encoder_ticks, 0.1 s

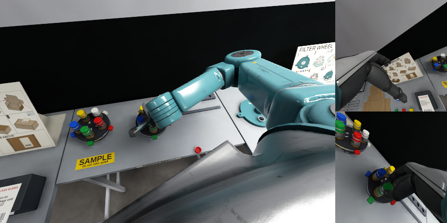R joints 72 39 -92 136 31 -101 103, 373 -127 147, 0 0 -100, 99 -16 0, 19, tips 14 29 124, 25 63 125, 6 63 125. L joints 108 58 -49 97 80 -112 33, 446 351 529, 0 0 -100, -100 0 0, 96, tips 15 12 123, 21 -106 124, 4 -106 125. Torso joints 393. Base. Head -31 54. Camera 104 -38 590, 51 -31 -81, -52 -85 0
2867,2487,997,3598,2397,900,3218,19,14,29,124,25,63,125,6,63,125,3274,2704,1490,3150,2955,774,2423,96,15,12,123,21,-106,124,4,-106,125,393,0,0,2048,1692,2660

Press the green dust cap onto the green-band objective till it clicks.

2856,2488,990,3590,2382,907,3222,5,19,63,109,21,45,118,6,46,117,3274,2704,1490,3150,2956,774,2423,96,15,12,123,21,-106,124,4,-106,125,393,0,0,2048,1694,2660
